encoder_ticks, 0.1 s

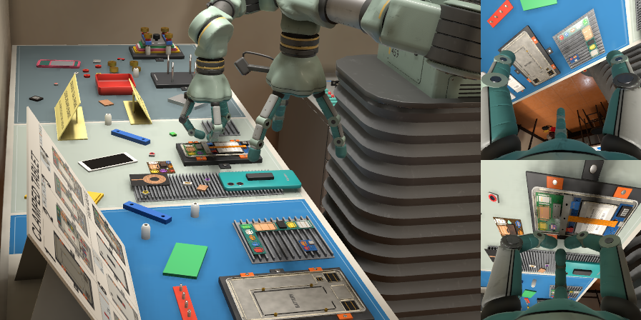R joints 80 43 -92 112 -127 96 62, 453 -178 52, 0 8 -100, -92 38 3, 13, tips 0 -15 132, 13 7 131, -12 7 131. L joints 113 55 -102 121 -110 109 -61, 409 261 221, 0 0 -100, 0 -100 0, 142, tips 0 82 147, 71 -41 147, -71 -41 147. Torso joints 365. Base. Camera 786 1410 696, -23 -89 -39, -97 22 6
2959,2540,1005,3318,599,3144,2752,13,0,-15,132,13,7,131,-12,7,131,3332,2674,888,3422,792,3285,1358,142,0,82,147,71,-41,147,-71,-41,147,365,0,0,2048

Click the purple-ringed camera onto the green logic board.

2982,2454,992,3283,599,3165,2725,13,0,-14,132,12,7,132,-12,7,131,3332,2675,888,3421,792,3285,1358,142,0,82,147,71,-41,147,-71,-41,147,365,0,0,2048
